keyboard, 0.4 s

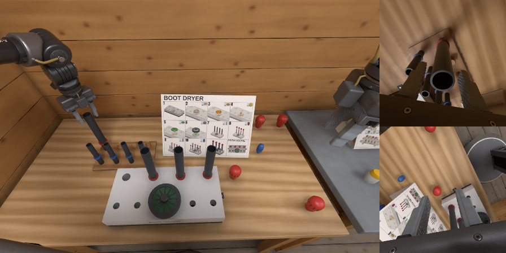R 317 271 238, 0 100 1, -28 1 -96, 40. L -418 468 495, 0 100 0, 60 0 80, 50. Base. Camera 697, 0 73 69, 100 0 0

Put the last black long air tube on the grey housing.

L> f11
